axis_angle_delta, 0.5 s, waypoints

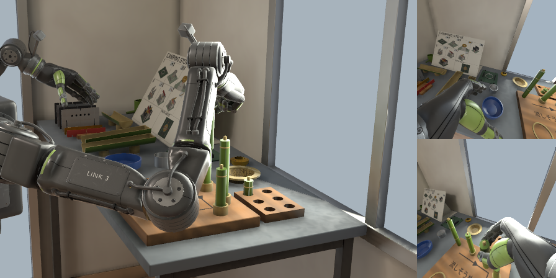R 505 -245 281, 10 64 -76, 99 -8 7, 18, tips 15 28 125, 21 61 126, 4 61 126, -10 40 66, -21 39 59. L 449 249 216, 17 -68 -71, -97 -25 1, 96, tips 15 12 123, 21 -106 124, 4 -106 125, -13 -107 122, -28 -104 102. Base. Camera -388 -1268 582, 63 73 -27, 76 -65 2

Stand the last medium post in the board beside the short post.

right position: -7.2 -0.6 -9.9; rotation: 0.09 0.05 0.99 4.2; gripper: 0.3; thumb: 0.0 0.9 -0.2; index: 0.0 -0.3 -0.1; middle: 0.1 -0.5 -0.2; ring: 0.0 0.0 0.0; little: 0.0 0.0 0.0
left position: -0.1 0.0 0.0
base: 0.0 0.0 0.0
